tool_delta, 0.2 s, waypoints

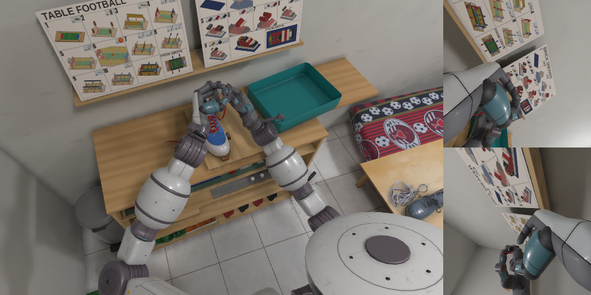R 29 724 686, -48 -78 -39, -49 -13 86, 7, tips 24 39 133, 26 78 135, 8 54 93. L 17 670 672, 82 -18 55, 55 -4 -83, 0, tips 24 -49 133, 28 -64 136, 9 -56 79. Base. Camera 1826, 0 84 54, 100 0 0

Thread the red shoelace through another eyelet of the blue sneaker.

R500500500t500500500i500500500m500500500 L500500500t501496498i501505497m500500500 B500500500
